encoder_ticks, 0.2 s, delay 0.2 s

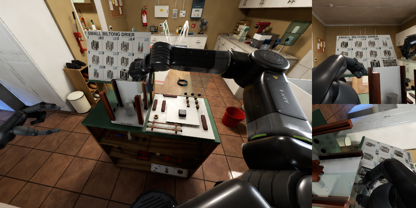R joints 108 42 -94 108 61 -56 9, 555 -115 310, 58 -25 -78, 52 85 11, 0, tips 15 39 124, 24 52 125, 7 54 125, -10 43 56, -22 42 51. L joints 8 47 12 112 112 -49 -14, 442 249 264, 25 -83 -50, -73 18 -66, 69, tips 15 -5 125, 23 -89 126, 7 -89 126, -10 -40 66, -21 -39 60. Torso joints 377. Base. Head -20 42. Camera 71 -27 576, 70 -25 -67, -34 -94 0
3274,2530,981,3275,2738,1416,2146,0,15,39,124,24,52,125,7,54,125,-10,43,56,-22,42,51,2137,2582,2180,3318,3322,1485,1885,69,15,-5,125,23,-89,126,7,-89,126,-10,-40,66,-21,-39,60,377,0,0,2048,1825,2528

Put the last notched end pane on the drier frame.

3194,2539,957,3303,2621,1448,2209,0,17,54,119,22,44,122,6,48,122,-11,44,55,-22,42,51,2136,2581,2180,3318,3322,1485,1884,69,15,-5,125,23,-89,126,7,-89,126,-10,-40,66,-22,-39,59,378,0,0,2048,1826,2528
